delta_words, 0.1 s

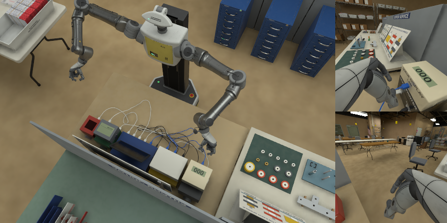R -744 1615 1032, 2 85 -53, -100 0 -5, 10, tips 17 32 122, 18 70 123, 7 47 80, -11 43 71. L 158 1636 473, -30 80 -52, -89 -4 46, 12, tips 16 -31 122, 18 -71 124, 7 -47 78, -11 -44 69. Base. Camera 1838, -5 90 43, 100 5 0

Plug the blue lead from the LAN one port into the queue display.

R right 0 tipaway 0 close 1t500500500i500500500m500500500r500500499 L left 23 up 12 away 54 tipaway 1 cw 11 tipright 1 open 1t500500500i500500500m500499501r500500502 B500500500
